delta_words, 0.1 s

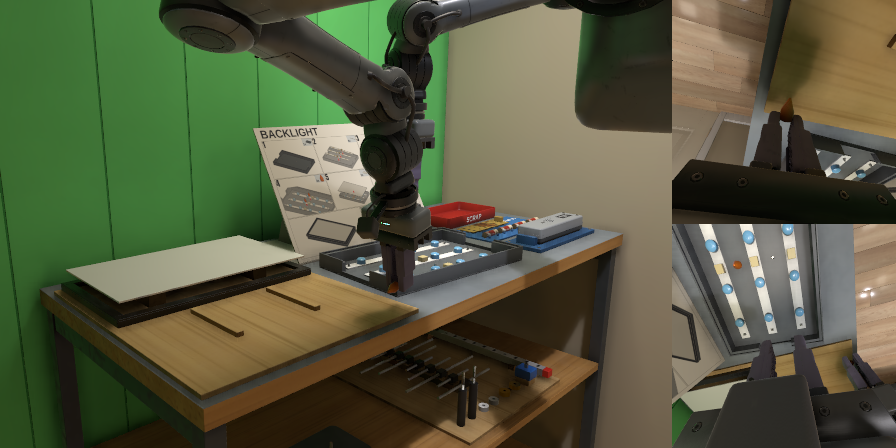R 124 171 1043, -1 100 1, 62 1 -78, 24. L 100 286 863, 11 97 22, -76 -7 65, 12. Base. Camera 342, 0 22 97, 100 0 0

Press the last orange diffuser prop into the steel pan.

R left 12 up 28 near 41 tipaway 0 L right 1 up 6 away 2 tipaway 4 cw 8 close 12 B500500500
